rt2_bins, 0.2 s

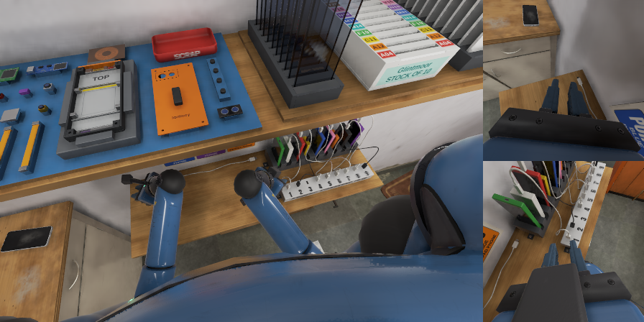R 374 -235 169, 26 -61 -75, -87 -48 8, 26. L 472 249 147, 34 66 -67, 89 -46 0, 21. Base. Camera 95 -19 839, 50 -14 -86, -27 -96 0

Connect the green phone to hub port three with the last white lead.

0 124 131 136 103 160 173 185 134 132 123 132 127 132 198 128 128 128
